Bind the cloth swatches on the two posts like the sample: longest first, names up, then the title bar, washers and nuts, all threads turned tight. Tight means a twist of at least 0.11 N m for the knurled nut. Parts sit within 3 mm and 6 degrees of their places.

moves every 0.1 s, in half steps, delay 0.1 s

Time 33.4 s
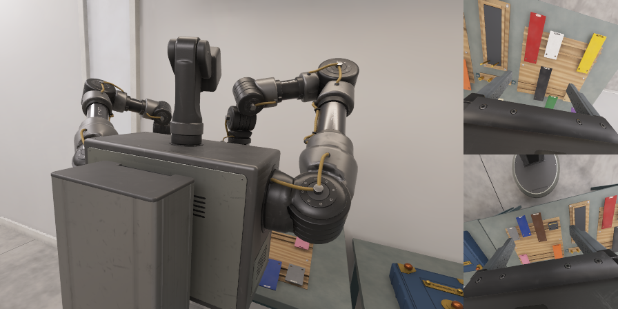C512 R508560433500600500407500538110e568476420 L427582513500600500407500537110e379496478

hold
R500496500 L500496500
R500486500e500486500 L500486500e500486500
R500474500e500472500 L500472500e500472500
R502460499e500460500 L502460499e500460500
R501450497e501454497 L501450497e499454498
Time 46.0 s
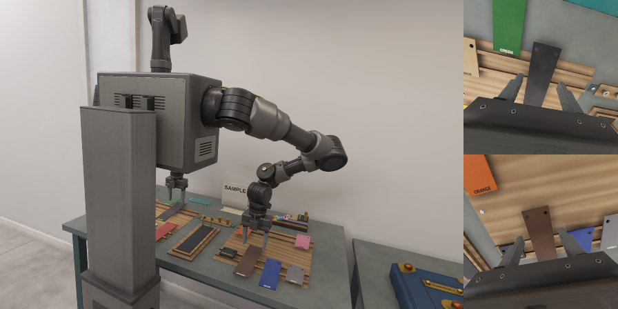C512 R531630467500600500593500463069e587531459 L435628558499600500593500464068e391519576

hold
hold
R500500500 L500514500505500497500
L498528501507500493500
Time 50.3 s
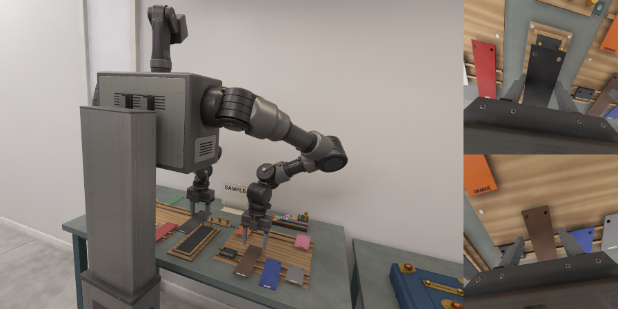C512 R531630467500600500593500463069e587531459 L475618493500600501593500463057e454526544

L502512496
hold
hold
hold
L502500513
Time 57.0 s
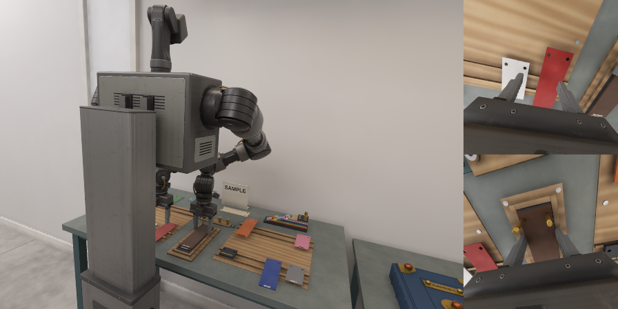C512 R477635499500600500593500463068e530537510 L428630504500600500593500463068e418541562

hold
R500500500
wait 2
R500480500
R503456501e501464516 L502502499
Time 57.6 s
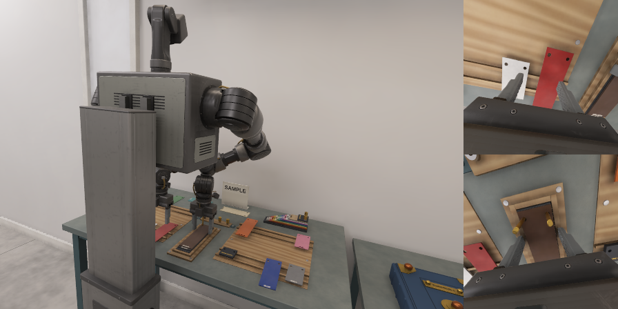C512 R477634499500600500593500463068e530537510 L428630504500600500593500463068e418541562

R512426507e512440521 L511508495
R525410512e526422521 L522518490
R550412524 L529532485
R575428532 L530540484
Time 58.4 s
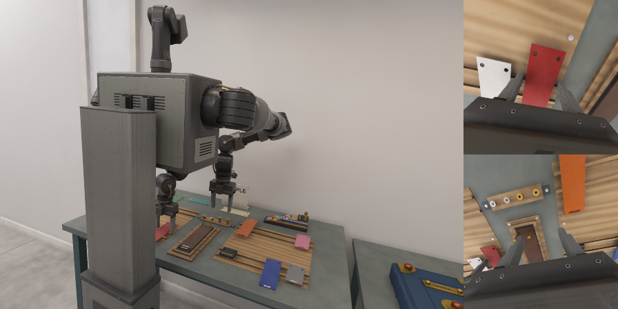C512 R501612511500600500593500463068e554514507 L435638501500600500593500463068e420548558

R606518549e570488450
R602536547e553500457
R592556544
R579570538
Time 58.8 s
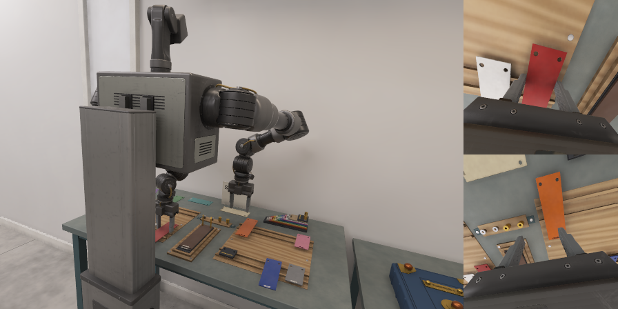C512 R522619520500600500593500463068e566514498 L435638501500600500593500463057e420547558

R561568529
R543554521 L498500501
R521530510 L501484502
R507512503 L507464500
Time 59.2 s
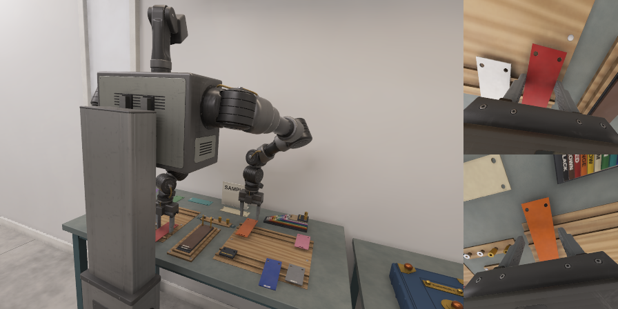C512 R531630525500600500593500463068e567520495 L435637502500600500593500463057e420547558

L527436496
L546420493e589422495
L569422492e605404487
L585438490e592414479
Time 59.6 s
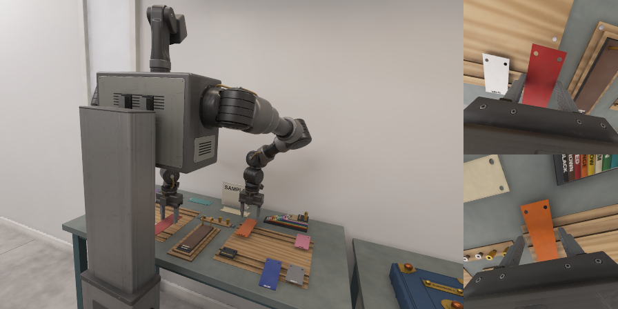C512 R531630525500600500593500463068e567520495 L443623501501600500593500463057e435533557

L599462486
L604484485
R498498501 L603496488
L597500490
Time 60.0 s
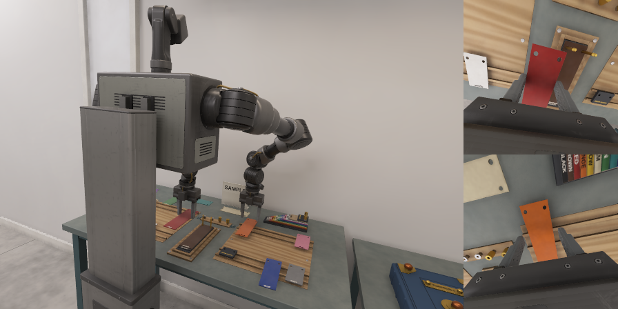C512 R531630525500600500593500463068e567520495 L463618498500600500593500463057e447526551

L576500492
L555500492
L529508497
L512514499
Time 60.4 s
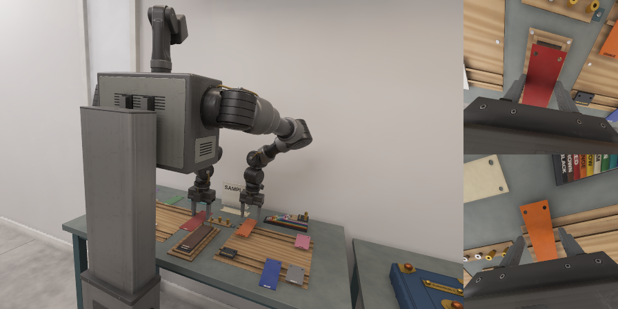C512 R532630525500600500593500463068e567520495 L476619497500600500593500463057e452525547

hold
L500504500
hold
hold
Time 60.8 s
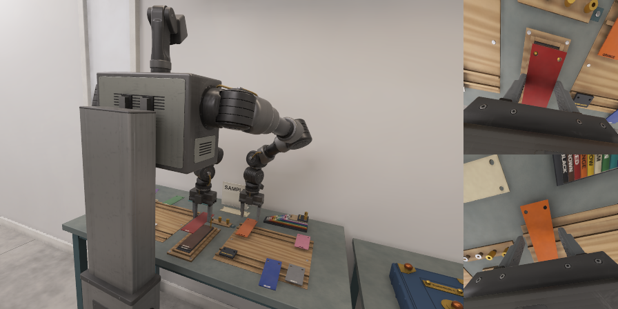C512 R531630525500600500593500463068e567520495 L476620497500600500593500463057e452526546

hold
L497504499
R499502498 L497508499500498500500
R498512497 L497512499
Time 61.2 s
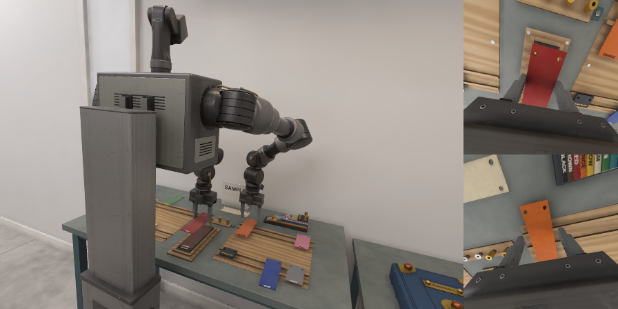C512 R531630525500600500593500463068e567520495 L476621497500600500593500463057e452527546

R497524495 L499514498
R497532495 L499524498
R498534497 L500536500
R498528501 L500546500
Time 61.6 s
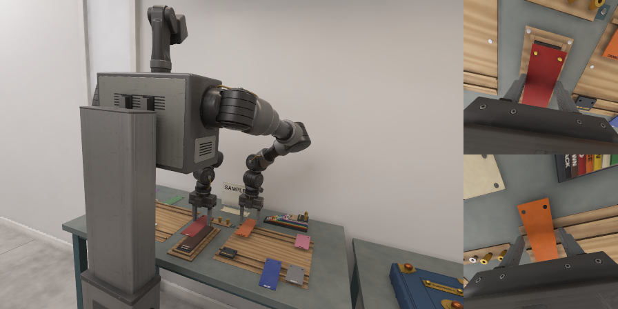C512 R531636524500600500593500463068e566525495 L476626497500600500593500464057e451530545

R498518501 L500550500e478552493
L500540500e478546493
L498526501
L499512498
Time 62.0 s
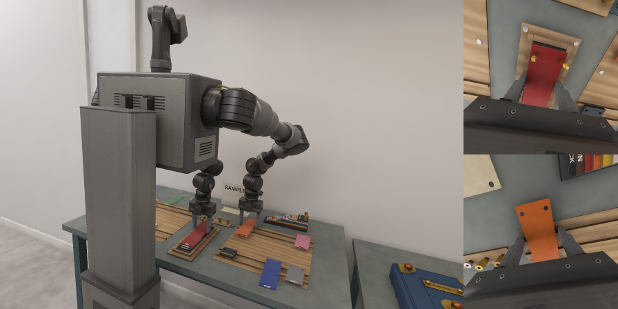C512 R531638524500600500593500463068e565526495 L476634497500600500593500464057e448538544

hold
hold
R500500500500500500479 L500500500500500500511
hold
hold
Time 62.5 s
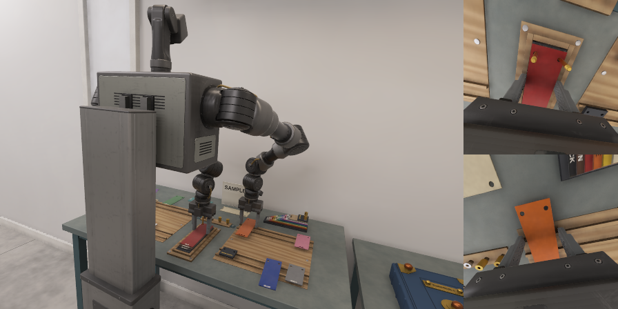C512 R531638524500600500593500463068e565526495 L476634497500600500593500464057e448539544

L500500500
hold
hold
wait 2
R496480498 L492484503
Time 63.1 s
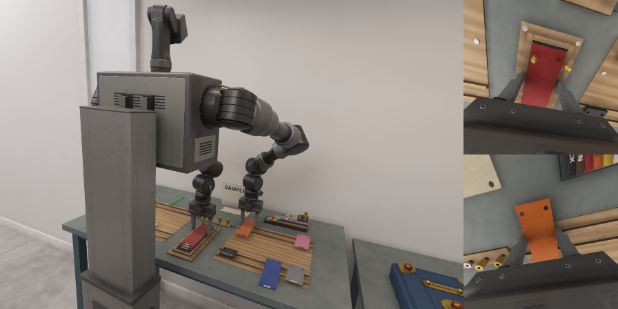C512 R531638524500600500593500463057e565526495 L476634497500600500593500464068e448539544

R488456493 L480470509
R471426486e510448510 L459472521
R450414476 L436486531
R425422464 L413494542
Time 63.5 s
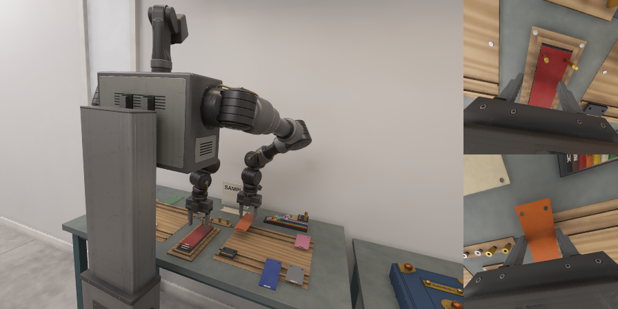C512 R526625522500600501593500463057e567518496 L469630500500600500593500464068e443536550

R406446455 L400498549
R395474448 L395500552
R392490448 L397500551e410492556
R391500446 L397500551
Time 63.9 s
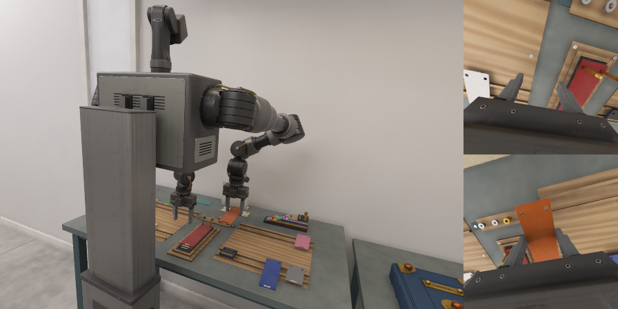C512 R506618512500600500593500463057e558518503 L448630510500600500593500464068e426536562

R392500448 L397500551
R392500448 L394500548e368504541
R399500450 L392500544500502500500e352510531
R417500460 L390500541
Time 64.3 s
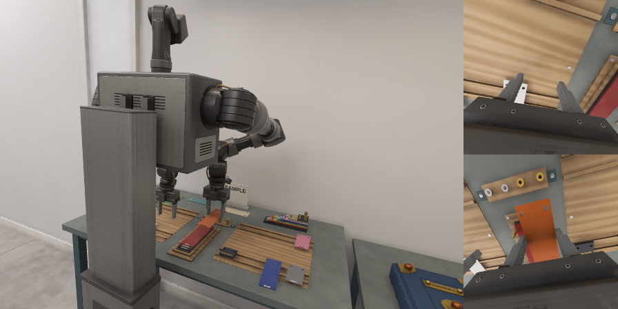C512 R485618501500600500593500463057e539524512 L427629520500600500593500463068e400536570

R439500471 L391500535
R466506482 L390500531e335492496
R486514490 L390500526e321492479
R498512497 L386500522
